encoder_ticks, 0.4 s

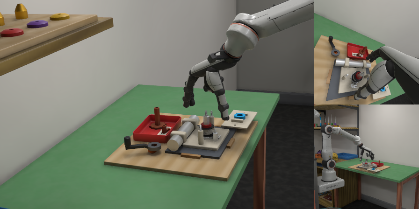R joints -3 -7 121 -36 38 30, 587 -6 126, 3 -1 -100, 94 -33 3, 136, tips 21 -13 176, 34 146 177, 9 146 178, -14 57 94, -31 55 85. Torso joints 324. Base. Camera -66 1254 659, 52 -78 -34, -84 -53 -6
2013,1966,3420,1640,2480,2391,136,21,-13,176,34,146,177,9,146,178,-14,57,94,-31,55,85,324,0,0,2048

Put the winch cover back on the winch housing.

2129,1965,3449,1889,2394,2062,100,21,5,177,33,124,178,8,126,178,-14,58,94,-30,55,85,324,0,0,2048
